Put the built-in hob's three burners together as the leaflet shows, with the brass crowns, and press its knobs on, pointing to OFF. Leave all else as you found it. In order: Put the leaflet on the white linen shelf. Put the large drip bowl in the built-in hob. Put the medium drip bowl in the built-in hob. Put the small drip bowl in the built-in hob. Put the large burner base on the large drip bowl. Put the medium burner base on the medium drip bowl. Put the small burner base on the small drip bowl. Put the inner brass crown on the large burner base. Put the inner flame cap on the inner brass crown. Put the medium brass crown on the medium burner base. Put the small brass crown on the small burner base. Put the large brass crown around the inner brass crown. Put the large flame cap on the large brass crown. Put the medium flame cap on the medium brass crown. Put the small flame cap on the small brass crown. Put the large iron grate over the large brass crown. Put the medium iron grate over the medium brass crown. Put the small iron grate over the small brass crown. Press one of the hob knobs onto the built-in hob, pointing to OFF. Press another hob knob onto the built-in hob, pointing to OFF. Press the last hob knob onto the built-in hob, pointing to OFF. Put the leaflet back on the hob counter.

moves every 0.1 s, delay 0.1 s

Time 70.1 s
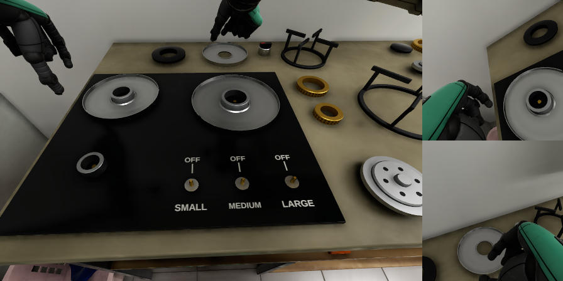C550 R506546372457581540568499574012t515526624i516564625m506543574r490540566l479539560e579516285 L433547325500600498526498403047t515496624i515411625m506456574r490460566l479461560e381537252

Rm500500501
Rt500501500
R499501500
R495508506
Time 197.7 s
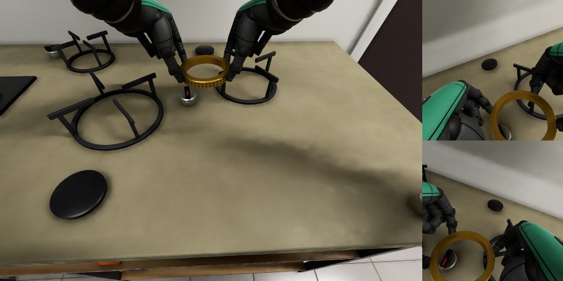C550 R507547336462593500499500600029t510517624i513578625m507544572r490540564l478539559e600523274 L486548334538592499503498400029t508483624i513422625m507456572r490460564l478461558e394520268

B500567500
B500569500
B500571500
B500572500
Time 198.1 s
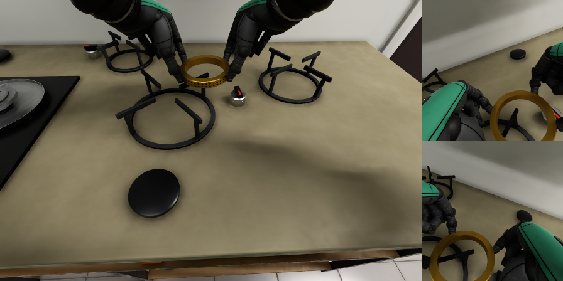C550 R507547336462593500499500600029t510517624i513578625m507544572r490540564l478539559e601523274 L486548334538592499503498400029t508483624i513422625m507456572r490460564l478461558e394520268

B500573500
B500573500
B500573500
B500572500
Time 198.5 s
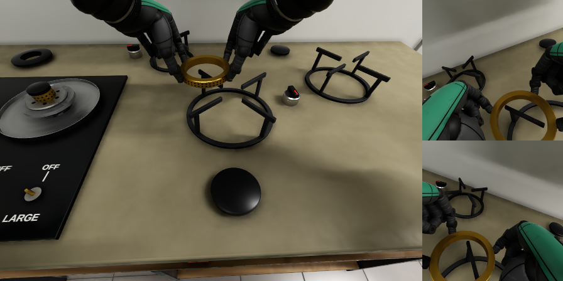C550 R507547336462593500499500600029t510517624i513578625m507544572r490540564l478539559e601523274 L486548334538592499503498400029t508483624i513422625m507456572r490460564l478461558e394520268

B500571500
B500569500
B500566500
B500563500
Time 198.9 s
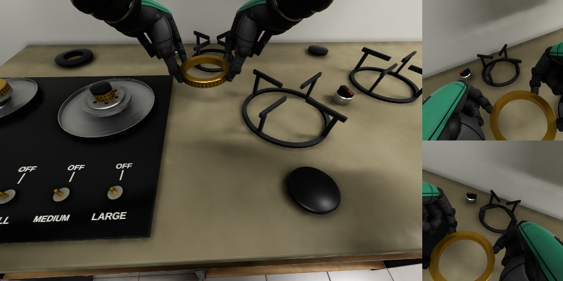C550 R507547336462593500499500600029t510517624i513578625m507544572r490540564l478539559e604523274 L486548334538592499503498400029t508483624i513422625m507456572r490460564l478461558e398520268

B500560500
B500556500
B500552500
B500547500
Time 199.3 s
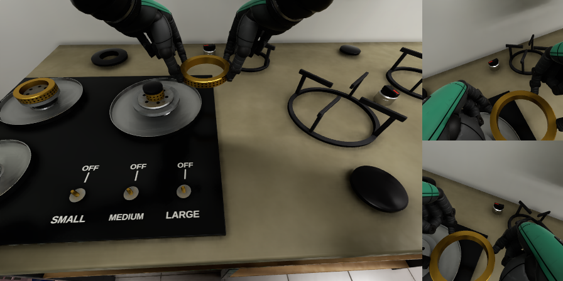C550 R507547336462593500499500600029t510517624i513578625m507544572r490540564l478539559e604523274 L486548334538592499503498400029t508483624i513422625m507456572r490460564l478461558e397520268

B500542500
B500536500
B500531500
B500526500
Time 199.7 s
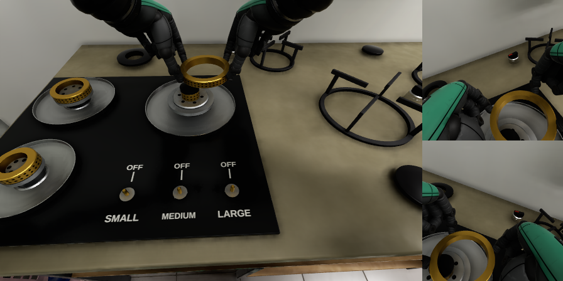C550 R507547336462593500499500600029t510517624i513578625m507544572r490540564l478539559e601523274 L486548334539592499503498400029t508483624i513422625m507456572r490460564l478461558e394520268

B500520500
B500513500
B500507500
hold
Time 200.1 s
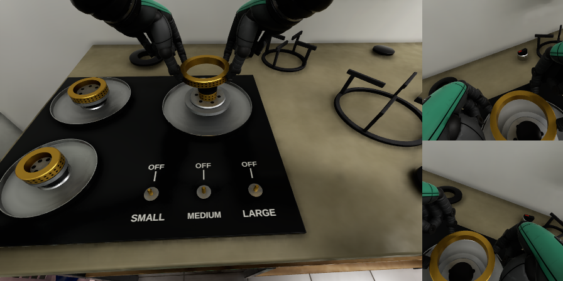C550 R507547336462593500499500600029t510517624i513578625m507544572r490540564l478539559e601523274 L486548334539592499503498400029t508483624i513422625m507456572r490460564l478461558e394520268

hold
hold
hold
hold
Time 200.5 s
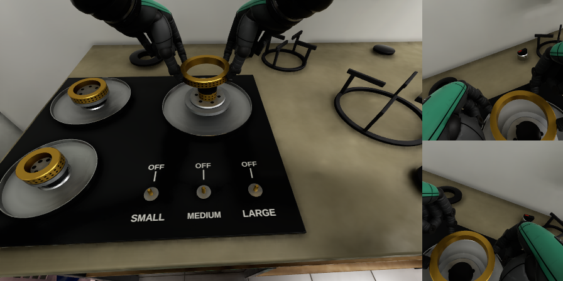C550 R507547336462593500499500600029t510517624i513578625m507544572r490540564l478539559e601523274 L486548334538592499503498400029t508483624i513422625m507456572r490460564l478461558e394520268

R497507492 L507506493
R499515487 L509514487
R499522488 L509521489
R497523492 L507523493
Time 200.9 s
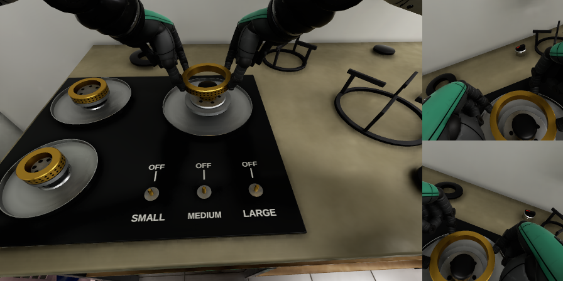C550 R508554333462593500499500600029t510517624i513579625m507544572r490540564l478539559e603526272 L487555331538592500503498400029t508483624i513422625m507456572r490460564l478461558e393522268

R495520496 L505519497
R495513497 L504512499
R495506498 L505505498
L505501498
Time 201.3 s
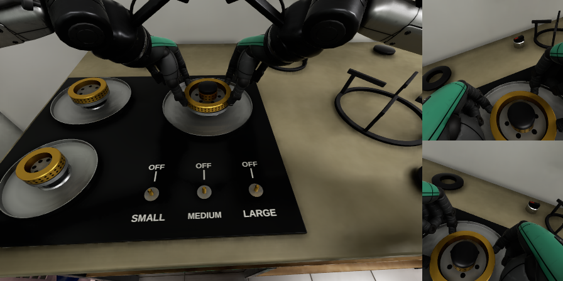C550 R508559332462593500499500600029t510517624i513579625m507544572r490540564l478539559e604529271 L487560330539592500503498400029t508483624i513422625m507456572r490460564l478461558e392525267

hold
R495499498
R496499498t504502500i501497500 L503500498t506497501i501503500
R503499498t501501500i500499500 L497500498t502499500i500501500
R509497498t500499500i500501500 L491499498t500501500i500499500
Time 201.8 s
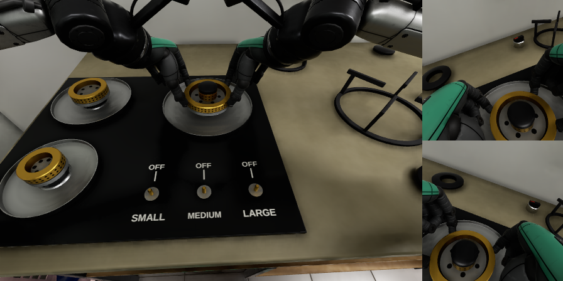C550 R509560332462593499498500600029t510517624i513579625m506544572r490540564l478539559e605529271 L487560330539592500503498400029t508483624i513422625m507456572r490460564l478461558e392525267

R511488499t499498500i500502500 L489489499t499502500i500498500
R510478499500500499500t501496500i501501500m500500501r500500501e505489495 L489478501t501500500i500501500m500500501r500500501e496490494
R511470498501499495500t503497500l500500501 L489470508500496501500t504499500i501502500l500500501e501485499
R513469496501499491500t504499500 L487470516500491501500t505499500m500500502e505486503
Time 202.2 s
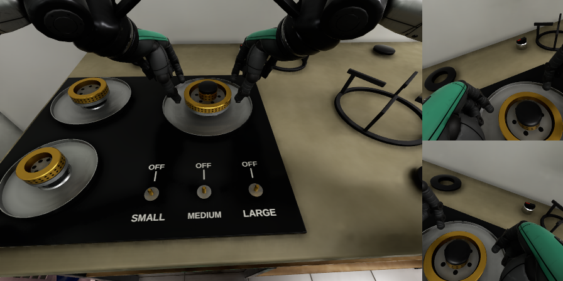C550 R513553332463593499498500600032t511515624i514580625m506544573r490540565l478539559e607525268 L483554330539592500503498400030t509484624i513421625m507456573r490460565l478461558e390522265

R517479495500500487500m500500501r500500501 L484480525500487501500i501502500r500500501
R521492495500500484500i501500500l501500500 L481493531500484501500t503500500
R522499495500499483500t501500500 L479500534500483501500l501500500
R520500494500499484500 L479500534500482501500
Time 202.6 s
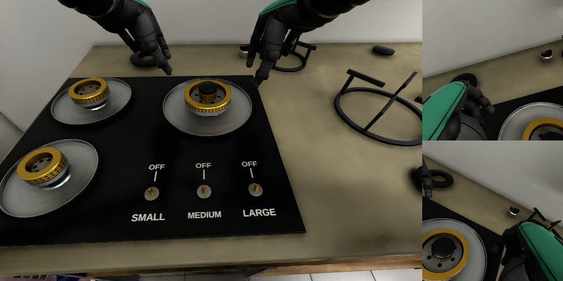C550 R522546330482598500497500600032t514514624i515580625m506544574r490540566l479539559e606520268 L475547342537593507523498403028t514483624i515424625m507456574r490460566l478461559e394520268

R516499495500499487500 L479499534500482502500
R512499496500500490500 L480499533500482502500e515492511
R506499498500500494500 L480499533500482501500
L479499533500483501500
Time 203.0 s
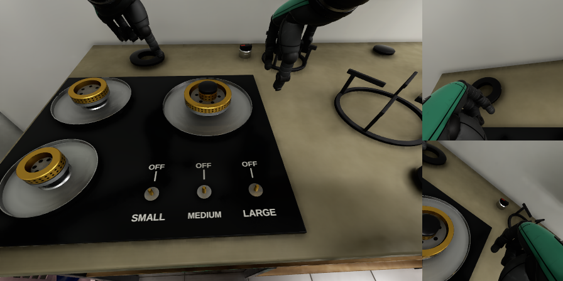C550 R529546328499600500496500600032t515514624i515580625m506544574r490540566l479539559e606518268 L466548357532594515548498412028t515483624i515424625m507456574r490460566l479461559e400518273

R500500500 L480500533500483501500
L481499531500484502500
L485499525501487501500
L489499517501491501500
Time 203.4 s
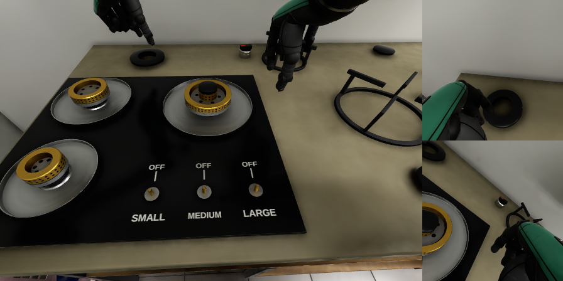C550 R529546328500600500496500600032t515514624i515580625m506544574r490540566l479539559e606518268 L458547371526594521567499426028t515483624i515424625m507456574r490460566l479461559e408517278

L495499508500495501500
hold
L500499500
hold
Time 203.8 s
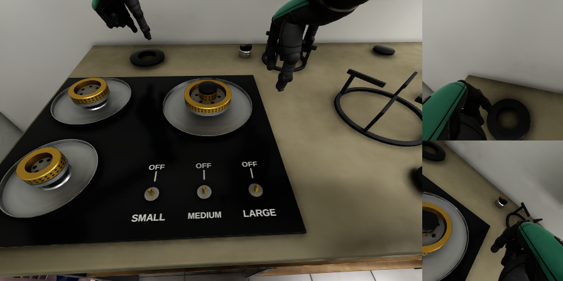C550 R529546328500600500496500600032t515514624i515580625m506544574r490540566l479539559e606518268 L456547375523594523572499430028t515483624i515424625m507456574r490460566l479461559e410517279

hold
hold
R500500500
hold
R500500500
R500500500
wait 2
L502510504
L505521508500499500500e506506504
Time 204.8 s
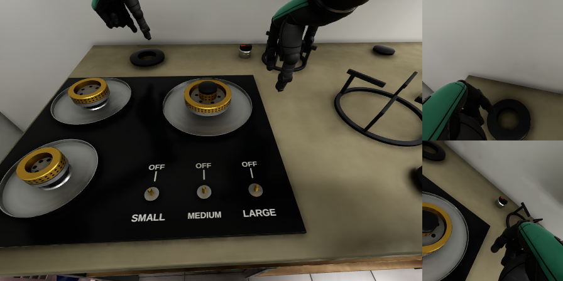C550 R529547328500600500496500600032t515514624i515580625m506544574r490540566l479539559e606518268 L456548375523594523572499430028t515483624i515424625m507456574r490460566l479461559e410518279

L508533510e508509505
L509538511
L505536507
L503530501
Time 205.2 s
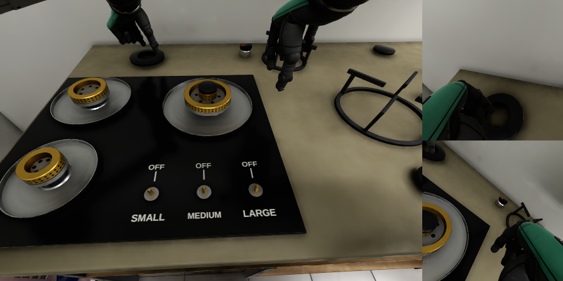C550 R529547328500600500496500600032t515514624i515580625m506544574r490540566l479539559e606518268 L459562379523594523572499431028t515483624i515424625m507456574r490460566l479461559e414523282

L505518495
L509508491
L513502487
L515501485
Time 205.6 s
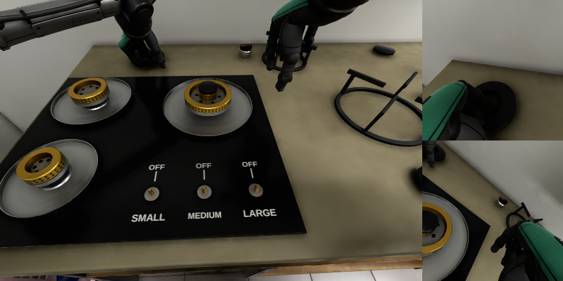C550 R529547328500600500496500600032t515514624i515580625m506544574r490540566l479539559e606518268 L462569376523594524572500431029t515483624i515422626m507456574r490460566l479461559e413525282

L516501485500500499500t500500501
L515501487t500496500i501506499
L510501492t501489499i502513498m500500497r500500498l500500498
L505501496499500500500t501486497i502517497r500500497
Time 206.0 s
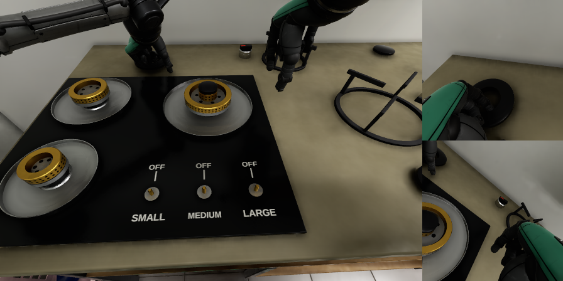C550 R529547328500600500496500600032t515514624i515580625m506544574r490540566l479539559e606518268 L467569372524594524573500431023t516479624i515424625m507456574r490460566l479461559e413525282

Lt499506501i499497501m500500501r500500501l500500501
Lt499511502i499490502m500500502r500500502
Lt498515502i498487502
L499494501t498511500i499491500e501494500
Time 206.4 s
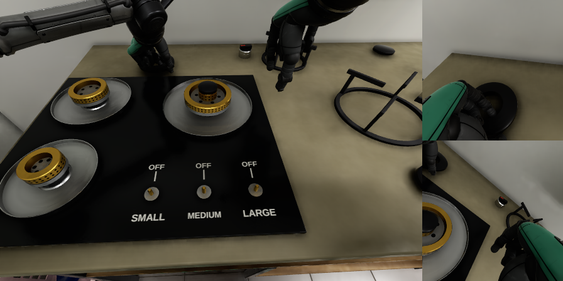C550 R529547328500600500496500600032t515514624i515580625m506544574r490540566l479539559e606518268 L468569371524594524573499431024t516480625i515426626m507456574r490460566l479461560e413525282

L497485503t499507500e501490500
L497469503t500501500i500499500e502486499
L499457501t501496500i501503500e504482499
L500456499i501504500
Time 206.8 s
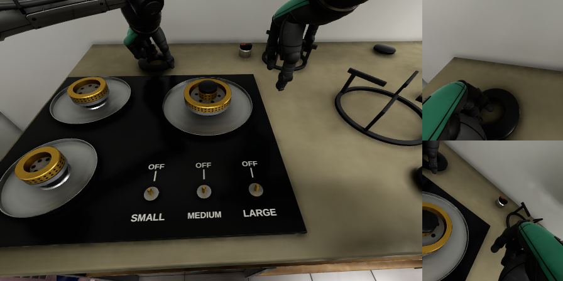C550 R529547328500600500496500600032t515514624i515580625m506544574r490540566l479539559e606518268 L467560372524594524573499431034t515487625i514420625m507456574r490460566l479461560e414519281

L500467498t500496500
L500480500t500498500
L500492500
L500498500
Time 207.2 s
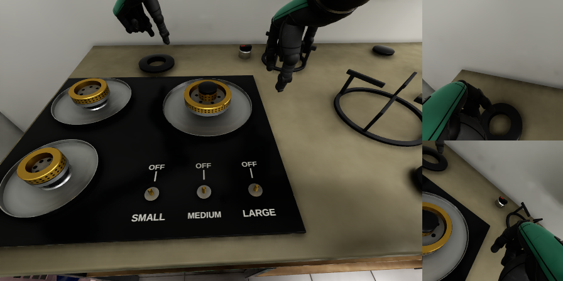C550 R529547328500600500496500600032t515514624i515580625m506544574r490540566l479539559e606518268 L467548372524594524573499431028t515483625i515423625m507456574r490460566l479461560e415516281

hold
Rt501501500i500499500 Lt500499500i500501500
R495500505500500501500t501505500i500495500 L497500500500503500500t500498500i500503500
R488500513500500503500t500505500 L493500502501506500500t500499500i500501500
R478499522500500505500t500501500i500499500 L488500503501510499500t500496500i500504500
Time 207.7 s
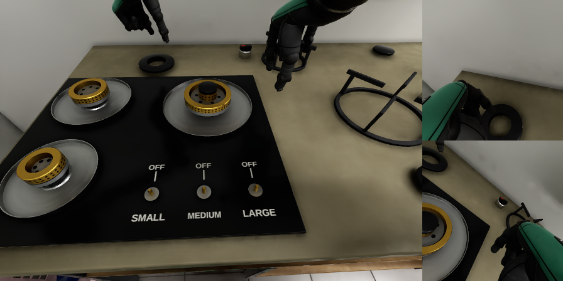C550 R527547330499600500496500600028t515517624i515577625m506544574r490540566l479539559e604518270 L466548372524594523570499429026t515482625i515425625m507456574r490460566l479461560e413516281

R470499529500500507500t500501500i500499500m500500499 L485499504501515499500t500499500i500501500
R466499533500500508500t500501500i500499500m500500501e473500521 L483499505500517499500
R465499534500501508500t500501500m500500499e471499520 L482500505500518499500i500499500
R465499535501501508500r500500499l500500499e469500519 L482500505501518499500
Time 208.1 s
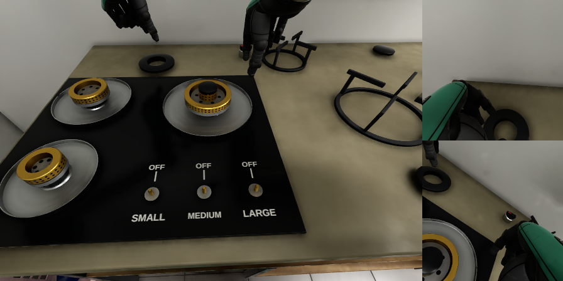C550 R514546343489599499496501600026t515518624i515575625m506544574r490540566l479539559e592518279 L460547374530594517554499416024t515480625i515426625m507456574r490460566l479461560e406519277

R464499536501500508500m499500500r500500501l500500501 L483499505501518498500
R464499536501500508500t500501500i500499500r500500499l500500499 L483499505500517498500
R464500536500501509500m500500499 L482500505501517499500
R464500536500501509500 L482500505501517499500
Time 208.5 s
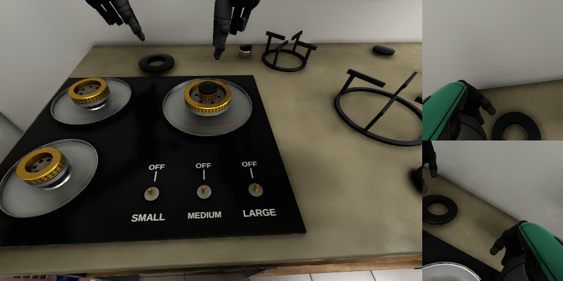C550 R499546358478598499496500600025t515519624i515574625m506544574r490540565l479539559e577520287 L453547376536593509529498404024t515480625i515426625m507456574r490460566l479461560e401522275

R464499536501500509500i500501500m500500501r500500501l500500501 L483500505500517499500
R465499535501500508500i499500500 L487499504500515499500
R466499534501501508500 L491499503501511499500
R471499528501501507500 L494499501501506500500
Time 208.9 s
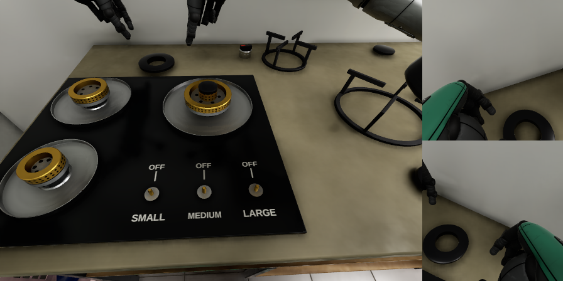C550 R484547373467594498497501600025t515519624i515575625m506543574r490540566l479539559e556521290 L447548378539592501506498400024t515480625i515426625m507456574r490460566l479461560e402524275

R478499521501500505500 L497499500500502500500e500497500
R488499513501500503500 L500500499
hold
hold
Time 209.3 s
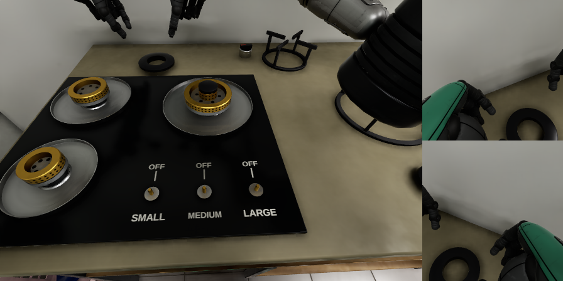C550 R476546381461592498497501600024t515519624i515575625m506543574r490540566l479539560e545521290 L446547378539592500503498400024t515480625i515426625m507456574r490460566l479461560e402523275

hold
hold
hold
R500510499 L500509500
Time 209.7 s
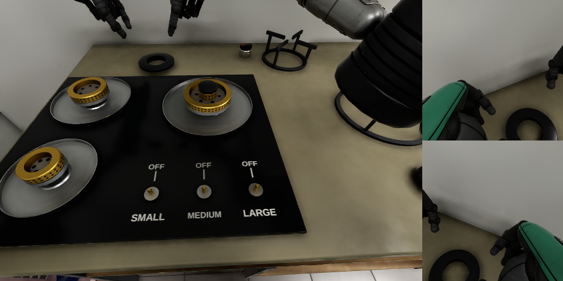C550 R476546381461592499497500600024t515519624i515575625m506543574r490540566l479539560e545521290 L446547378539592500503498400024t515480625i515426625m507456574r490460566l479461560e401524275

R500522499e509509501 L501521500
R500534500500501500500e511514501 L501533501500501500500
R501539500e510518502 L501538501
R500537499e508518501 L500536500
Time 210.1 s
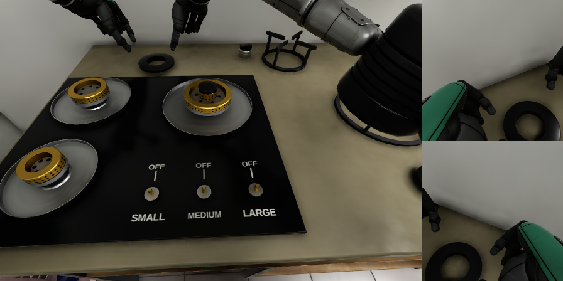C550 R476559381461592499497500600024t515519624i515575625m506543574r490540566l479539560e549527291 L446560378539592499502498400024t515480625i515426625m507456574r490460566l479461560e400529274

R500530500 L500529500
R496519499 L504518500
R492509499 L509510499500500501500
R488502499501500500500 L512503500
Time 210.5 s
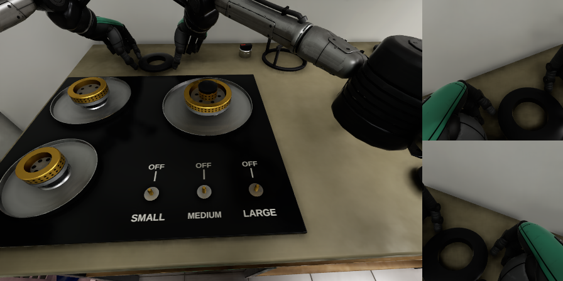C550 R474568380461592499497500600024t515519624i515575625m506543574r490540566l479539560e548531291 L448568378539592500502499400024t515480624i515426625m507456574r490460566l479461560e400532274

R487501500i501500500 L513503500
Ri501499500 L511503501
R492502499 L509504500t505501500
Rm500500499r500500499l500500499 L508504500t507501501
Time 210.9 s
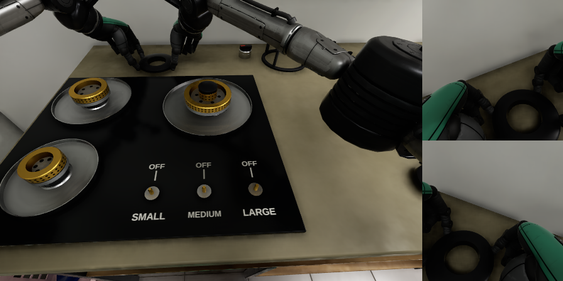C550 R472568381462592500498499600027t510518624i514577625m506544574r490540566l479539560e546531291 L449568379538592500503498400025t510480624i514425625m507456574r490460566l479461560e401532275

Lt508501501
Rm500500498 Lt509501501
R493500499r500500499 L508501500t510501501i501502500
R493497499 L508498500t511501501
R494493498 L508494500t512500501i502502500
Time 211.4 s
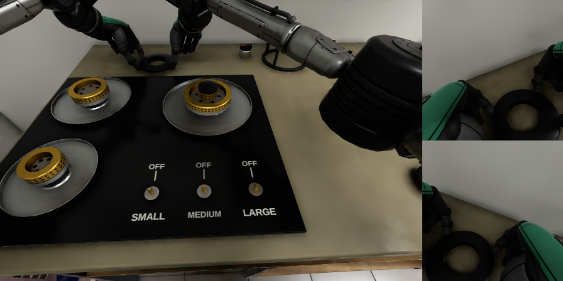C550 R472568381462593500498499600028t509517624i514577625m506544572r490540565l478539559e545530290 L449568378538593499503498400026t511482624i514425625m507456574r490460566l479461560e401532275

R494488497 L508489499
R494477497 L507477499t513498500
R494467495 L508466497i501502500
R497459491 L512459493t512497500e502481500
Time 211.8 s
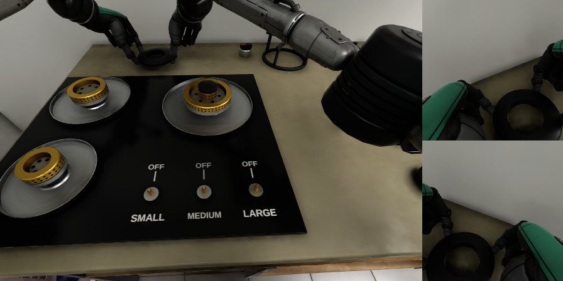C550 R472560381462593500498499600028t507517624i514578625m506544572r490540564l478539559e545527290 L450560378538593499503498400027t513483624i515426625m507456574r490460566l479461560e401529275

R503458484 L517457487t512496500e499480498
R512468473e537487501 L526468476t513496500e492487493
R520484463e553495499 L534484466t513495499e488494490
R524494458e556500495 L537493461t514495499e486497488
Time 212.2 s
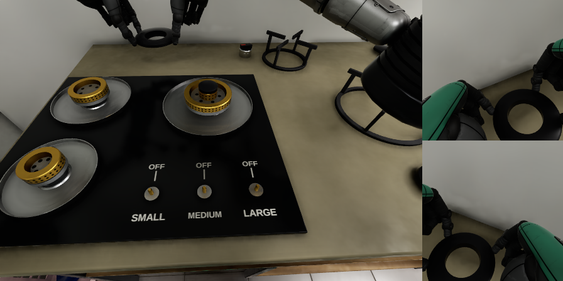C550 R479547372462592501499499600028t506517623i514578625m506544572r490540564l478539559e560522290 L457548369538593500503499400027t513483624i515426625m507456574r490460566l479461560e398524272

R524497457e551502491 L537496459t514494499e488497490
R524499456 L537498459e491499492
R524499456 L537498460500501498500t514494499e494497494
R525499457499499500500 L538498460t515493499i501501500
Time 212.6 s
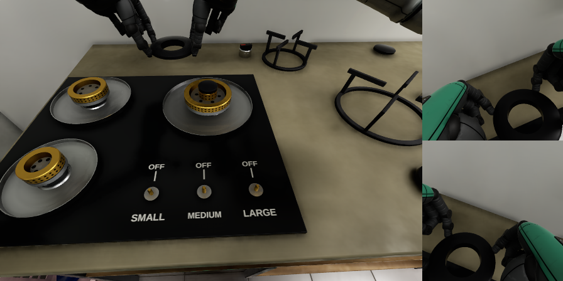C550 R492547355461592501499499600029t506518623i513579625m506544572r490540564l478539559e582523285 L469548352538593500502499400027t513483624i515426625m507456574r490460566l479461560e393523268

R524499457 L537497459
R524500457 L537499459499500499500t506497500i500502500r500500499l500500499
R523500459 L536499461t503498500i500502500m500500499
R518499465 L531498468t503498500
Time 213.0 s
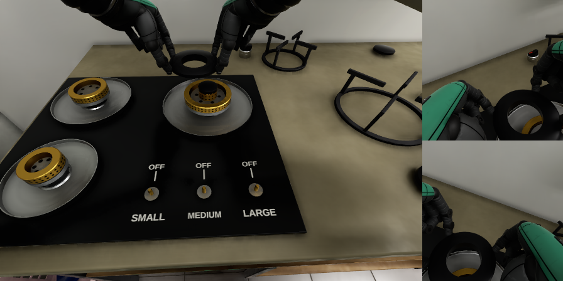C550 R504547339462592501499499600029t506517623i513579625m506544572r490540564l478539559e598525276 L482548336538592500502499400027t510483624i514425625m507456574r490460566l479461559e392522267

R512500473e519498485 L524498475r500499499l500500499e505494503
R504499485 L515498486
R498499494 L508498494
hold
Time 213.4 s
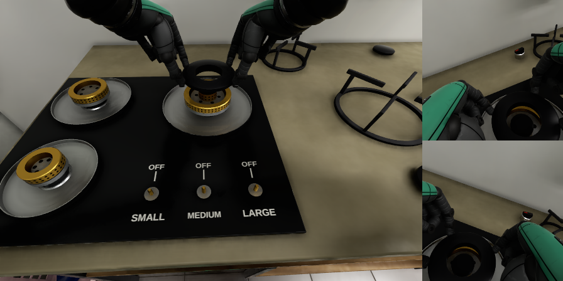C550 R509547332462592500499499600030t506516624i513579625m506544572r490540564l478539559e603524272 L487548330538592500503499400027t508483623i514425625m507456573r490459565l478461558e393521268

R495499498
R495500498 L505500499
R494506499 L504507500
R493514501 L503515501
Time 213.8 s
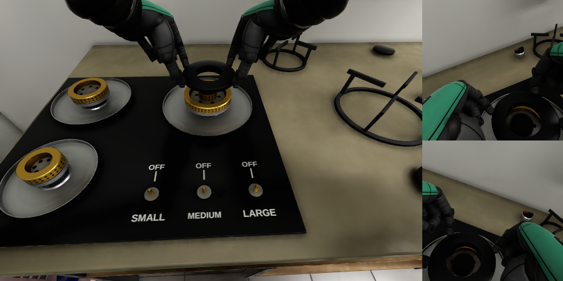C550 R509549332462592500498500600030t506516624i513579625m506544572r490540564l478539559e603525272 L487549330538592500503499400027t508483623i514425625m507456573r490459565l478461558e393521268

R493518501 L503518501
R494518499 L504517500
R495514498 L505514499
R495510497 L505509498
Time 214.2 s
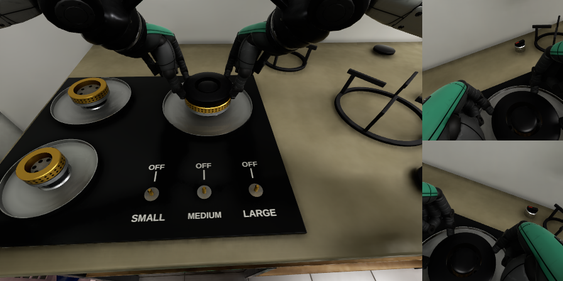C550 R508557333462592500498500600030t506516624i513579625m506544572r490540564l478539559e603528272 L487557331538592500503498400027t508483623i514425625m507456573r490459565l478461558e392525267

R495505497 L505504498
R495501498
hold
L505500499
R497500498l501500499 L504500499t507498501
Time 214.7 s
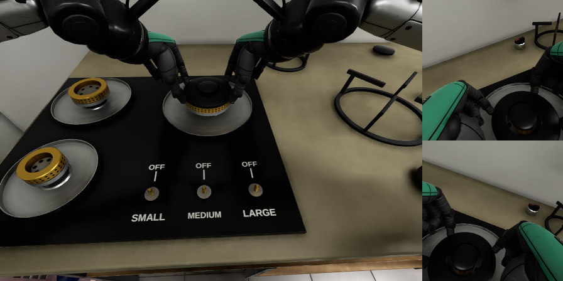C550 R508557333462592500498500600030t506516624i513579625m506544572r490540564l478539559e604529272 L486558331538592500503499400027t508483623i514425625m507456573r490459565l478461558e392525267

R503500498t509502501i502496500l501500500 L497500498t507499501i501501500
R510497498t508500501i502499500m500500501r500500501 L490497498t507500501i501499500m500500501r500500501l501500501
R511485499t506498500i501501500m500500502r500500502l500500501 L489486499i501498500
R512474500501501499500l500500501 L494475498500501500500t502502500i500497500l500500501e497489496
